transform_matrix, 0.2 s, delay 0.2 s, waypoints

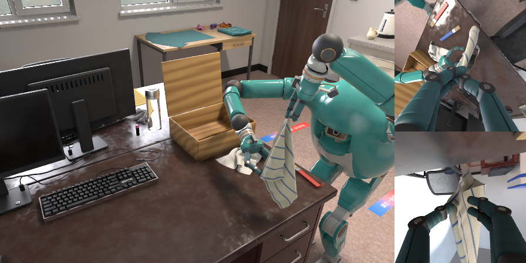R 573 16 140, 25 91 -35, -97 26 0, 26, tips 0 -22 145, 12 21 147, -12 21 147. L 564 83 388, -2 -30 -95, 76 62 -21, 0, tips 0 -6 141, 12 3 143, -12 -4 147. Base. Camera 1255 599 810, -48 -72 -51, -83 55 1
right matrix: -0.089 -0.965 0.246 0.573 -0.335 0.261 0.905 0.016 -0.938 -0.002 -0.346 0.140; gripper: 0.026; thumb: 0.000 -0.022 0.145; index: 0.012 0.021 0.147; middle: -0.012 0.021 0.147
left matrix: -0.655 0.755 -0.024 0.564 0.725 0.619 -0.302 0.083 -0.214 -0.215 -0.953 0.388; gripper: 0.000; thumb: 0.000 -0.006 0.141; index: 0.012 0.003 0.143; middle: -0.012 -0.004 0.147
base: 0.000 0.000 0.000

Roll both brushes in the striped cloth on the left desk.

right matrix: -0.089 -0.965 0.246 0.573 -0.335 0.261 0.905 0.015 -0.938 -0.002 -0.347 0.139; gripper: 0.016; thumb: 0.000 -0.018 0.145; index: 0.012 0.017 0.147; middle: -0.012 0.016 0.147
left matrix: -0.658 0.753 -0.023 0.564 0.722 0.623 -0.301 0.083 -0.213 -0.215 -0.953 0.388; thumb: 0.000 -0.025 0.127; index: 0.012 0.018 0.134; middle: -0.012 0.018 0.133
